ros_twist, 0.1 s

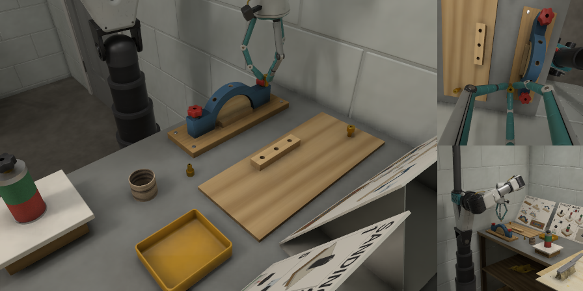R 463 221 132, 1 1 -100, -98 19 0, 12, tips 0 -11 198, 11 6 198, -12 7 199. Camera 1062 -261 517, -69 39 -62, 52 85 -4

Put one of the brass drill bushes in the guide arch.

twist: {linear: {x: -0.090, y: -0.162, z: 0.010}, angular: {x: 0.01, y: 0.00, z: 0.18}}
gripper: {position: 0.000}
thumb: {thumb_x: 0.000, thumb_y: 0.000, thumb_z: 0.000}
index: {index_x: 0.000, index_y: 0.000, index_z: 0.000}
middle: {middle_x: 0.000, middle_y: 0.000, middle_z: 0.000}
